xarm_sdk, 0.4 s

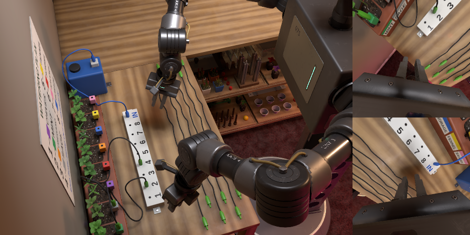R 559 -131 138, 25 4 -97, 90 -38 22, 19. L 565 280 164, 24 2 -97, -79 -58 -21, 19. Camera 631 745 1196, -10 -60 -79, -99 17 -1
right.set_servo_cartesian([558.7, -131.3, 137.7, 167.2, -7.5, 68.7])
right.set_gripper_position(150)
left.set_servo_cartesian([564.9, 280.1, 164.4, -168.0, -7.2, -55.5])
left.set_gripper_position(150)

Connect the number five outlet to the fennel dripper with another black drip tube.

right.set_servo_cartesian([548.5, -224.0, 124.1, 169.3, 8.5, 76.1])
left.set_servo_cartesian([522.7, 265.5, 135.0, -169.1, 8.3, -63.2])
